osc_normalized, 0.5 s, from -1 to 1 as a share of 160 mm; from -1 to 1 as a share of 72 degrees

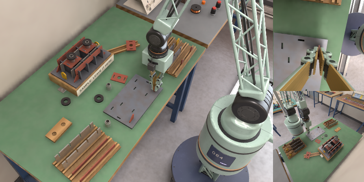R 59 -433 871, -1 4 -100, 1 100 4, 4. Base. Camera 878 -60 2001, -52 -31 -80, -54 84 3

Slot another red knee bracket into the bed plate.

[0.001, -0.020, -0.022, 0.000, 0.000, 0.000, 1.00, 0.000, 0.000, 0.000]
